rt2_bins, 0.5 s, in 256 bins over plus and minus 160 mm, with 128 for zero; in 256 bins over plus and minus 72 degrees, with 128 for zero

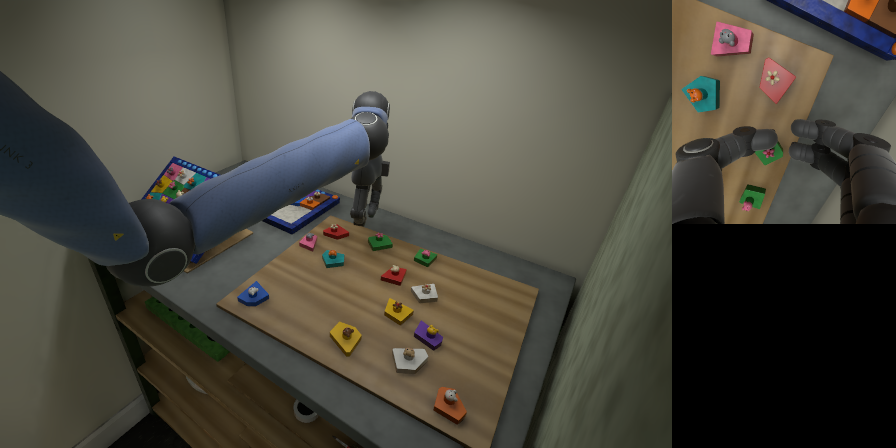R 794 -560 61, 1 0 -100, 100 -7 1, 14, tips 0 -19 158, 15 17 160, -15 17 160. Base. Camera -20 -671 563, 82 18 -54, 23 -97 2

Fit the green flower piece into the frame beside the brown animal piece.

0 112 96 119 127 128 174 233 128 128 128 128 128 128 128 128 128 128 128 128
